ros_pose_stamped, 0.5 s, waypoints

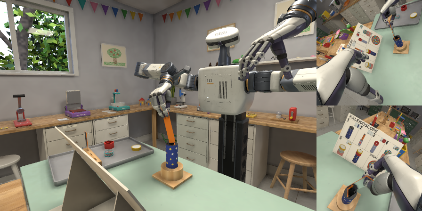R 556 0 268, 8 27 -96, 99 9 11, 0, tips 16 39 123, 25 50 125, 7 50 125, -10 43 56, -22 42 51. L 498 322 403, 0 0 -100, -66 75 0, 96, tips 15 12 123, 21 -106 124, 4 -106 125, -13 -107 122, -28 -104 102. Base. Camera 1016 450 389, -68 -72 -14, -73 69 -2
right_pose: {position: {x: 0.5562, y: 0.0002, z: 0.2675}, orientation: {x: -0.660, y: -0.737, z: -0.130, w: 0.063}}
right_gripper: {position: 0.0000}
right_thumb: {thumb_x: 0.0155, thumb_y: 0.0386, thumb_z: 0.1235}
right_index: {index_x: 0.0250, index_y: 0.0502, index_z: 0.1251}
right_middle: {middle_x: 0.0067, middle_y: 0.0498, middle_z: 0.1250}
right_ring: {ring_x: -0.0100, ring_y: 0.0431, ring_z: 0.0559}
right_little: {little_x: -0.0219, little_y: 0.0417, little_z: 0.0510}
left_pose: {position: {x: 0.4983, y: 0.3220, z: 0.4030}, orientation: {x: -0.355, y: 0.935, z: -0.001, w: 0.002}}
left_gripper: {position: 0.0960}
left_thumb: {thumb_x: 0.0151, thumb_y: 0.0120, thumb_z: 0.1231}
left_index: {index_x: 0.0211, index_y: -0.1057, index_z: 0.1242}
left_middle: {middle_x: 0.0040, middle_y: -0.1062, middle_z: 0.1253}
left_ring: {ring_x: -0.0125, ring_y: -0.1069, ring_z: 0.1215}
left_little: {little_x: -0.0281, little_y: -0.1044, little_z: 0.1022}
base: {forward: 0.0000, left: 0.0000, turn_left: 0.000}

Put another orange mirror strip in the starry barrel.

right_pose: {position: {x: 0.5603, y: -0.0003, z: 0.2599}, orientation: {x: -0.660, y: -0.737, z: -0.131, w: 0.062}}
right_thumb: {thumb_x: 0.0195, thumb_y: 0.0757, thumb_z: 0.1025}
right_index: {index_x: 0.0187, index_y: 0.0328, index_z: 0.1163}
right_middle: {middle_x: 0.0036, middle_y: 0.0317, middle_z: 0.1137}
right_ring: {ring_x: -0.0102, ring_y: 0.0434, ring_z: 0.0558}
right_little: {little_x: -0.0215, little_y: 0.0417, little_z: 0.0509}
left_pose: {position: {x: 0.4983, y: 0.3220, z: 0.4031}, orientation: {x: -0.355, y: 0.935, z: -0.001, w: 0.002}}
